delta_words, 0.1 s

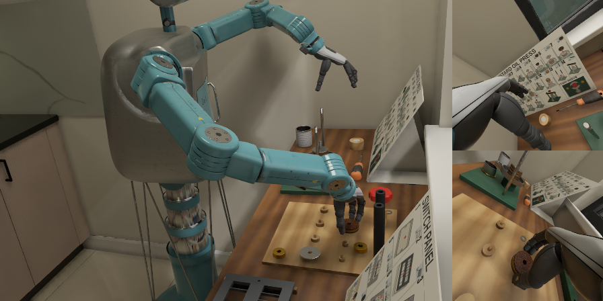R 238 653 986, 0 100 1, 66 0 75, 54, tips 15 13 124, 24 82 125, 6 82 125. L 315 417 1443, 0 100 0, -100 0 3, 96, tips 15 12 123, 24 -105 124, 6 -106 125. Base. Camera 680, -5 39 92, 99 12 0

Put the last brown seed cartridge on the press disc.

R down 2 tipaway 0 close 1t500499500i500499500m500498500 L right 0 B500500500
